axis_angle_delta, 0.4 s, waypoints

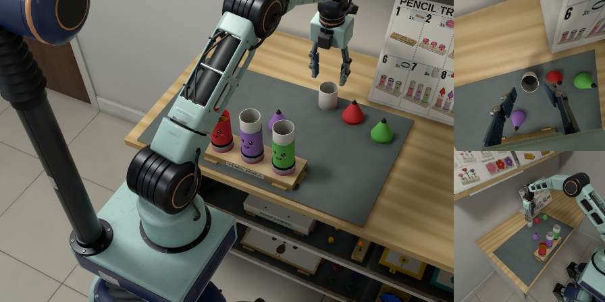R 662 -74 122, 4 0 -100, 1 -100 0, 68. Base. Camera -486 -511 1189, 55 38 -74, 50 -86 -8

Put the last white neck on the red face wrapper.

position: 0.0 -0.1 -5.3; rotation: -0.07 -1.00 -0.04 0.2
